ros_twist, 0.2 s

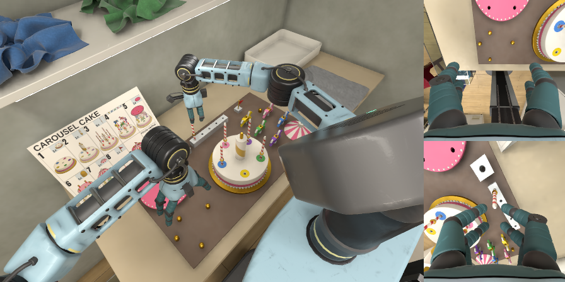R 613 -191 1030, 0 0 -100, 87 -50 0, 22, tips 18 -19 130, 19 19 130, -19 18 130, -19 -18 130. L 340 77 1118, 0 0 -100, 0 -100 0, 112, tips 19 66 131, 19 -66 131, -19 -66 131, -19 66 131. Base. Camera 97 168 1664, 47 -39 -79, -69 -72 -6

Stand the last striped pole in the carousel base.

right_twist: {linear: {x: 0.000, y: 0.001, z: -0.037}, angular: {x: 0.00, y: 0.00, z: 0.00}}
right_gripper: {position: 0.015}
right_thumb: {thumb_x: 0.000, thumb_y: 0.004, thumb_z: -0.002}
right_index: {index_x: 0.000, index_y: -0.011, index_z: 0.001}
right_middle: {middle_x: 0.000, middle_y: -0.011, middle_z: 0.002}
right_ring: {ring_x: 0.000, ring_y: 0.010, ring_z: -0.003}
left_twist: {linear: {x: 0.000, y: 0.000, z: 0.000}, angular: {x: 0.00, y: 0.00, z: 0.00}}
left_gripper: {position: 0.112}
left_thumb: {thumb_x: 0.000, thumb_y: 0.000, thumb_z: 0.000}
left_index: {index_x: 0.000, index_y: 0.000, index_z: 0.000}
left_middle: {middle_x: 0.000, middle_y: 0.000, middle_z: 0.000}
left_ring: {ring_x: 0.000, ring_y: 0.000, ring_z: 0.000}
cmd_vel: {linear: {x: 0.000, y: 0.000}, angular: {z: 0.00}}
